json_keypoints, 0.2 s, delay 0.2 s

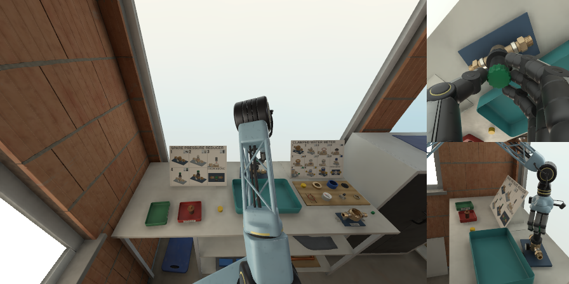R 678 -430 160, 1 0 -100, -88 -47 -1, 34, tips 0 -28 176, 30 20 177, 0 30 179, -30 20 176. Camera 23 171 857, 78 -30 -55, -36 -93 0
{"arm": {"points": [677.0, -430.7, 279.7, 702.0, -417.7, 159.9, 653.9, -443.1, 159.5], "thumb": [0.0, -28.1, 176.0], "index": [30.3, 19.6, 176.8], "middle": [0.0, 29.6, 178.6], "ring": [-30.3, 19.6, 176.5]}}

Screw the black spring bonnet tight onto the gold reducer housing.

{"arm": {"points": [677.7, -431.5, 278.3, 697.7, -437.1, 158.5, 660.2, -426.4, 158.1], "thumb": [0.0, -21.1, 174.0], "index": [30.3, 20.6, 176.9], "middle": [0.0, 18.5, 175.7], "ring": [-30.3, 20.5, 176.5]}}
